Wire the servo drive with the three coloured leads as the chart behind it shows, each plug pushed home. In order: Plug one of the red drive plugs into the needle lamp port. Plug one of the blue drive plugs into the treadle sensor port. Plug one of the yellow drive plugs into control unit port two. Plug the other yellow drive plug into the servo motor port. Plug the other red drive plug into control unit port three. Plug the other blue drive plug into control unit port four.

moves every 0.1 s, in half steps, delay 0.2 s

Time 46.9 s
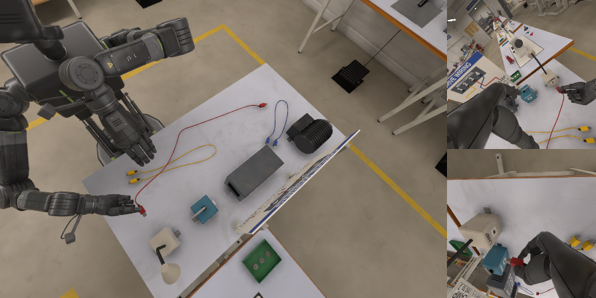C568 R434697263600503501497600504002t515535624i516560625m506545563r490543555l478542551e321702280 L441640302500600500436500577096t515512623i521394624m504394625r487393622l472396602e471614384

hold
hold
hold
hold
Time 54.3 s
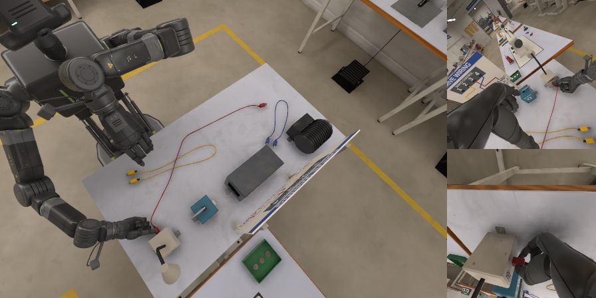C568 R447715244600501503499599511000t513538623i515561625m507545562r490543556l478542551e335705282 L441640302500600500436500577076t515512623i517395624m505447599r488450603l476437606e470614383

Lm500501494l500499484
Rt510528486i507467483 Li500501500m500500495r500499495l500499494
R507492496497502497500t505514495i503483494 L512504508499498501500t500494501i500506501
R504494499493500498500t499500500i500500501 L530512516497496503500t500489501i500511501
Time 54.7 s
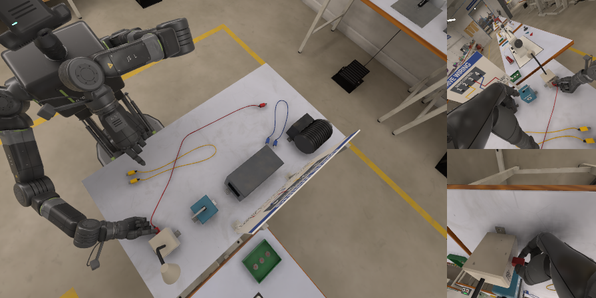C568 R447715244600501503499599511000t514538623i515561625m507545562r490543556l478542551e335705282 L441640302500600500436500577072t515512623i515395624m506457578r490461571l478461563e470614383

R503498500490500498500t500499500i500501500 L558524526494494505500t500488501i500514501
R503500503t500499500i500501500 L579536537490492506500t500487500i500514500
R500500506496500501500t501498500i500501499 L597544545488490508500t500487500i500513500
R500498506t501498500i500503500 L605548551488488508500t500487500i500513500e559554590
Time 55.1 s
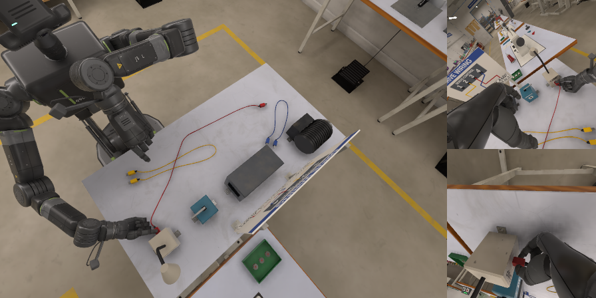C568 R447715244600500503500600506003t513536623i515563626m507545562r490543556l478542551e334705282 L449644305498600498434500575053t515501624i516409625m506457574r490460566l478461560e478619390

R498498504497500500500t501493500i500504500m500500502r500500503l500500502 L609548553488488508500t500487500i500513500e550554595
Rt502492500i500501500m500499507r500499504l501498505 L612550553487486509500t500489500i500512500
R483498502t501495501m500499505r500498507l500499503 L609552550488486511500t500490500i500511500
R463494501m500499507r500499504l501498505 L611552549487488509500t500491500i500504500
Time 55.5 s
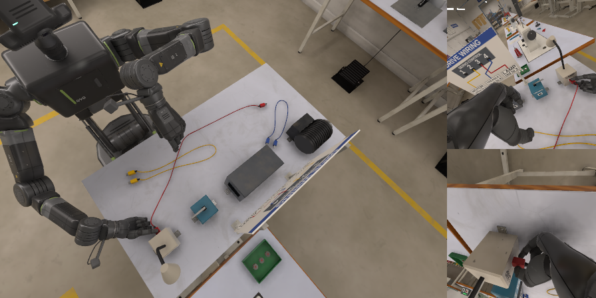C568 R447716245600501503499600505010t514531624i515567626m507545564r490543558l478542552e334705282 L470654314492599488428503569029t515485624i516425625m506457574r490460566l478461560e489631409

R442482498491496502500m500500505r500500503l500499504 L612552550488488508500t500492500i500504500
R429466496481490506500m500500505r500500502l501499503e439480482 L609550550488486508500t501492498i501510497m500500499r500500499l500500499e507548583
R428446492465482512500r500500502l500500502 L609550550488486508500t500499500i500502500m500500501
R434434489454476517500 L609550550487486509500t500495499i500504499m500500501
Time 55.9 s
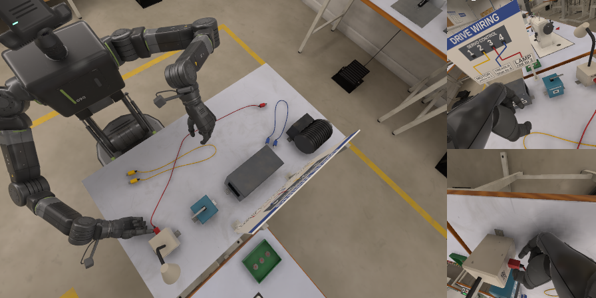C568 R439714245600502504498600501012t515528625i515566626m507544572r490542563l478539558e324704281 L493665324487597479422503562014t515474624i516433625m506457574r490460566l478461560e493643427

R438428488446472521500r500499501 L609552550487488509500t501485496i501512496m500500498r500500498l501499498
R433436488444470521500m500500501r500499501 L612552550487488509500t500498500i500501500m500499500r500500501l501500500
R424444484442468522500 L611552549488486508500t501492498i501508498m500500498r500500499l500500499
R419452484444470521500 L608550549488486508500t499510503i499490503m500500502r500500501l500500501e493520531
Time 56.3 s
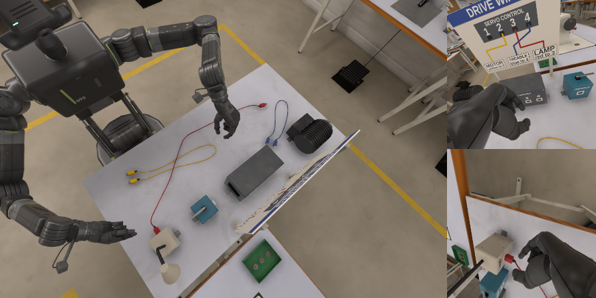C568 R426702243597518518488594467012t515528625i515566626m507544573r490541565l478539559e314694276 L516676333483593469416502555000t516463622i517444622m506457573r490460565l479461558e492651440

R417454485444470521500r500500501 L609552550487486509500m500500501l500500501e495516521
R416460487444470521500 L610550552485486508500i498491502
R416460487442470522500 L609552550487486506500
R417460488444470521500 L608552549488486508500
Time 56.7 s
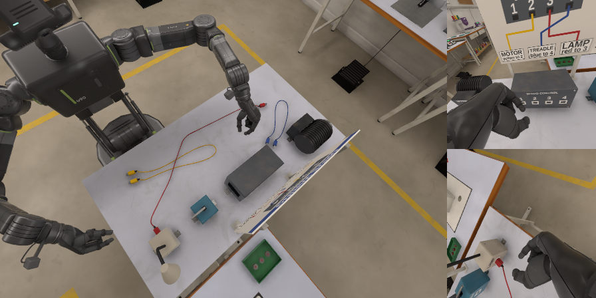C568 R409693240587542525487571430012t515528625i515566626m507544574r490540566l478539559e301684275 L539687343480589459411501546009t515471624i516436625m506456574r490460566l479461559e491655444

R418460490444470521500 L606554547487488509500
R417460488444470521500 L605560546487488509500
R421464490448472520500 L590568541488486508500
R430468493452474519500 L569572529490488506500
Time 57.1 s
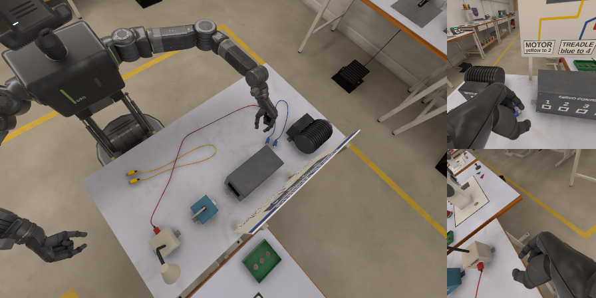C568 R393687238576562522494540408012t515528625i515566626m507544574r490540566l478539560e290678278 L559697351478584451408499539012t515472625i515435625m506456574r490460566l479461560e492659441

R444474494461480513500 L543568515493492504500
R456480496471484510500 L521556500496494501500
R473486497483490505500 L503536492
L498518491
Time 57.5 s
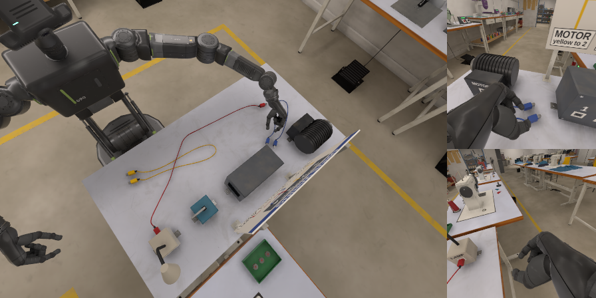C568 R379681235563577510508507401012t515528625i515566626m507544574r490540566l478539560e276669285 L574711358478579443405497532012t515473625i515435625m506456574r490460566l479461560e493667431

hold
R499500501500500500500 L497500497
hold
hold
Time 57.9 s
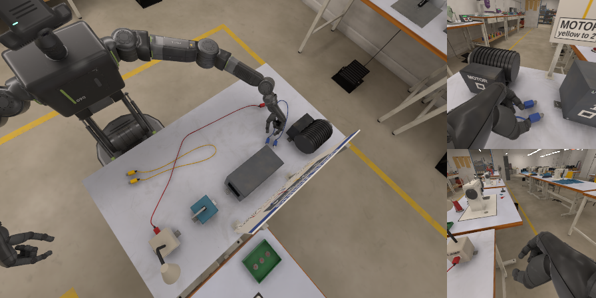C568 R376680235561579507513499401012t515528625i515566626m507544574r490540566l478539560e273665287 L575716356479579442405497531012t515473625i515435625m506456574r490460566l479461560e493670428

hold
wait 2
R496498498 L496496501
L496494501
hold
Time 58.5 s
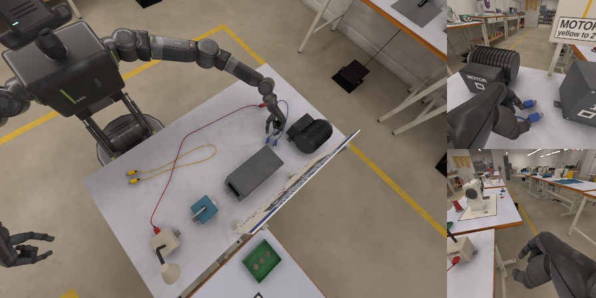C568 R376680235561579507513499401012t515528625i515566626m507544574r490540566l478539560e273665287 L575716356479579442405497531012t515473625i515435625m506456574r490460566l479461560e493670428

hold
hold
L496508493
L492518485
L491528478e501508483
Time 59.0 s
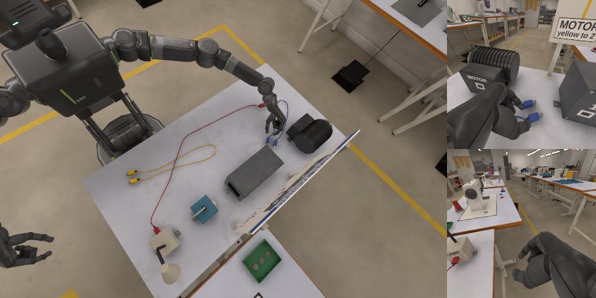C568 R375680235561579507512499401012t515528625i515566626m507544574r490540566l478539560e273665287 L574716356479579442405497531012t515473625i515435625m506456574r490460566l479461560e493670429

L491530478
L491524481
L492518485
L495508491
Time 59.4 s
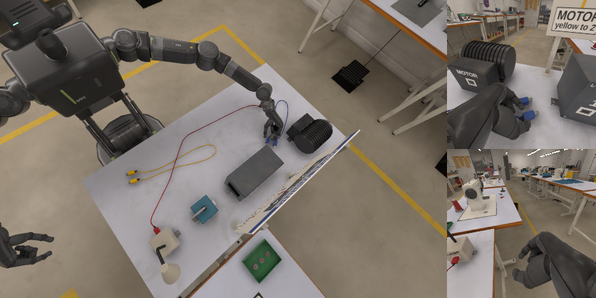C568 R375680235561579507512499401012t515528625i515566626m507544574r490540566l478539560e273665287 L573722352479579442405497531012t515473625i515435625m506456574r490460566l479461560e493672426

hold
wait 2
Lt500495500i500502501
Lt500493500i501504501
Lt500493500i501505500
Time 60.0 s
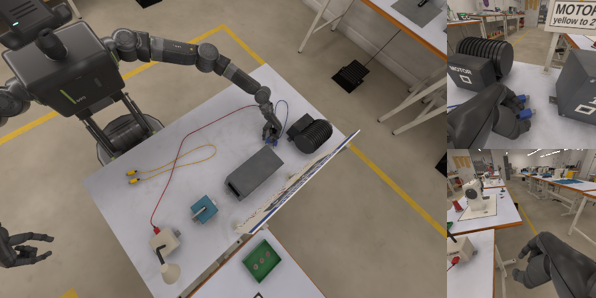C568 R375680235561579507513499401012t515528625i515566626m507544574r490540566l478539560e273665287 L572724350479579442405497531012t515472625i515435625m506456574r490460566l479461560e493673425

Lt500494500i501507500
Lt500494500i501507500
Lt500495498i500506498
Lt501489496i502511496m500500497r500500497l500500498
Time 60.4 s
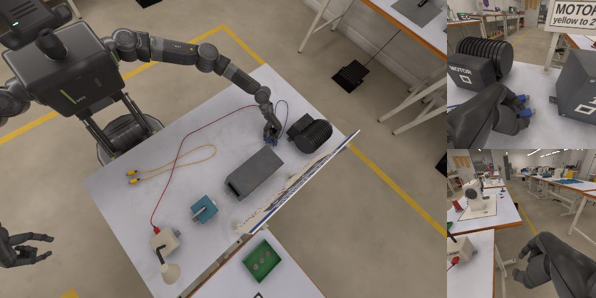C568 R375680235561579507512499401012t515528625i515566626m507544574r490540566l478539560e273665287 L572724350479579442405497531004t515466625i516438626m506456574r490460566l479461560e493673425

Lt501485494i502515494l501500497
Lm500500497r500500497
Lt501484495i502516495m500500497r500500497l501499497
L499496501i503516494m500500497r500500497
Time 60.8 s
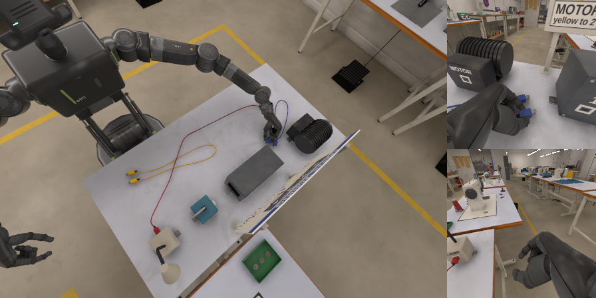C568 R375680235561579507512499401012t515528625i515566626m507544574r490540566l478539560e273665287 L572724350479579442405497531002t515465625i516440626m506456572r490460564l479461558e493673425

Lm500500497r500500497l500500498
Lm500500497r500500497l500500498
hold
L499486501499500501500t503484495m500500497r500499498l500499498
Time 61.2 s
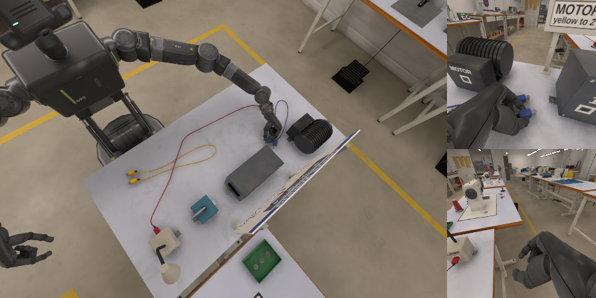C568 R375680235561579507513499401012t515528625i515566626m507544574r490540566l478539560e273665287 L572724350479579442405497531002t515465625i516441626m506456568r491460560l479460555e493673425

L497464500
L493436498498496507500i502515495m500500497r499499498l500499498
L488412495498490518500
L482392489497484530500
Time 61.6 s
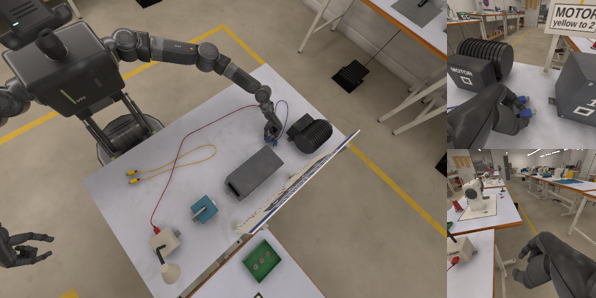C568 R375680235561579507513499401012t515528625i515566626m507544574r490540566l478539560e273665287 L572722350478578442405497531002t515465625i517441626m506456565r491459558l479460552e493672425

L477382486494482535500m500499499r500498499l500499499e506440497
L466380480494482538500
L449388470494480538500
L429416453495482537500
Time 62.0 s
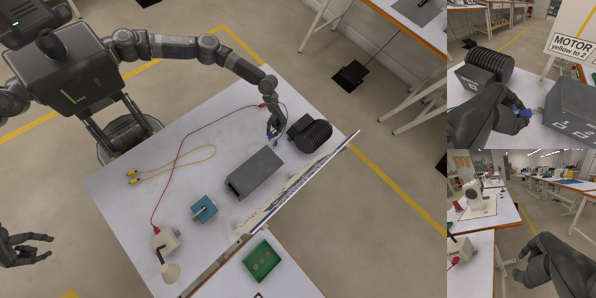C568 R375680235561579507513499401012t515528625i515566626m507544574r490540566l478539560e273665287 L569702347471572437404481522002t515465625i517440626m506456563r490458556l478459551e494662427

L410450441494482538500
L399478435494482538500e500484508
L395494433494480538500e500488506
L389498430494480538500e500492500
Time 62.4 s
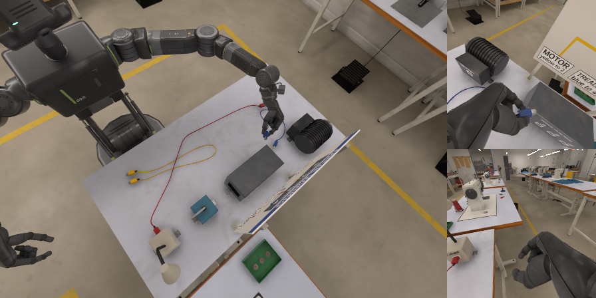C568 R375680235561579507513499401012t515528625i515566626m507544574r490540566l478539560e273665287 L555684338462561430411457511002t515465625i517440626m506455563r490457556l478458551e494654429

L389502430494480538500e502496490
L391500429492482539500e501494486
L391500429492482539500e501496480
L391500431494480538500
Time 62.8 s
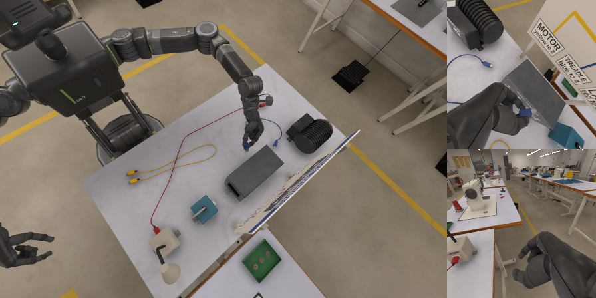C568 R375680235561579507513499401012t515528625i515566626m507544574r490540566l478539560e273665287 L533683324459547422424435501002t515465625i517440626m506455563r490457556l478458551e493652430

L389500430495480539500
L391500431494482538500
L391502431494482538500e501496456
L393516434494480538500e500498452
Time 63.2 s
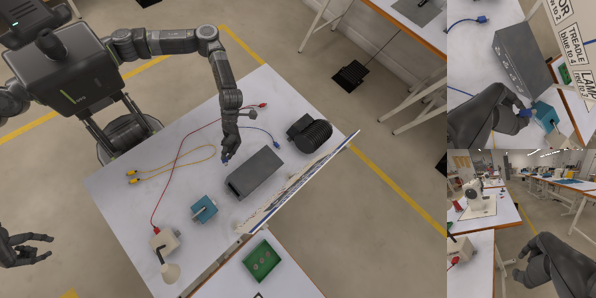C568 R375680235561579507513499401012t515528625i515566626m507544574r490540566l478539560e273665287 L511683309460532414444417495002t515465625i517440626m506455563r490457556l478458551e494651425

L399538438494480538500e499508448
L414570448494482538500e499528450
L436596461492482539500e499546463
L459610472494480538500
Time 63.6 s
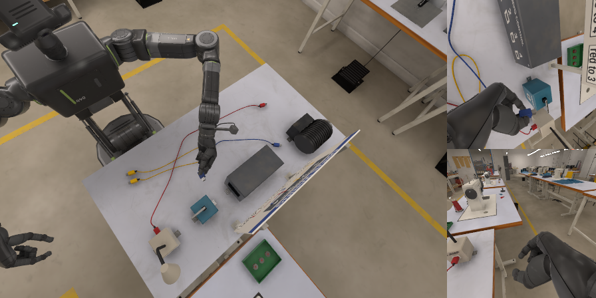C568 R375680234561579507513499401012t515528625i515566626m507544574r490540566l478539560e273665287 L489686295465518408469405493002t515465625i517440626m506455563r490457556l478458551e494652415

L477608475495482534500
L494588476494486527500
L507560475496492517500
L514532480498496507500
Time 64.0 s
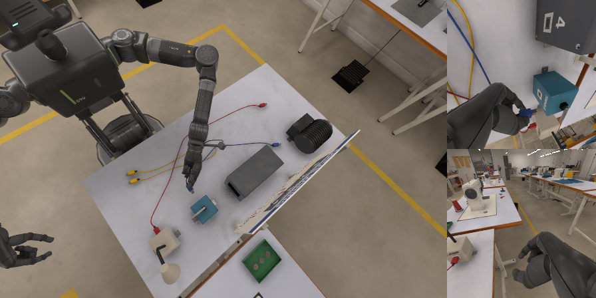C568 R375680234561579507512499401012t515528625i515566626m507544574r490540566l478539560e273665287 L479709286475506403498400495002t515465625i517440626m506455563r490457556l478458551e493665406

L511512488500498503500
L507502496
L504498499
L503498500
